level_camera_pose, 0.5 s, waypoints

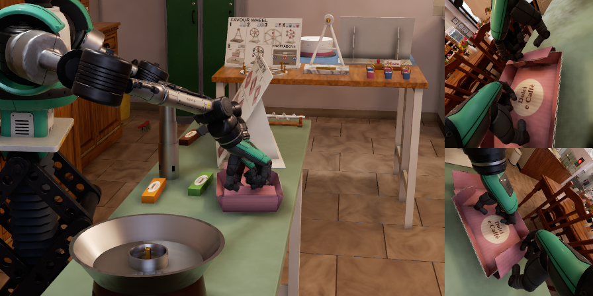R 53 554 1540, -7 99 -12, 87 12 47, 19, tips 17 23 106, 17 70 106, 6 44 74, -10 40 66, -22 39 60. L 70 606 1670, 0 100 -1, -69 1 72, 27, tips 16 -18 107, 16 -76 107, 6 -43 74, -10 -40 66, -21 -39 60. Camera 1454, 0 28 96, 100 0 0
R513638635493599488587512547019t500500500i500500500m500500500r500500500l500500500 L517652668500600499431501572027t500500500i500500500m500500500r500500500l500500500

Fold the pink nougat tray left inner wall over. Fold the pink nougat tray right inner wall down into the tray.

R513640635492599487587513547021i499504503l500500499 L517654668499600499431500573028t502501500i500499502
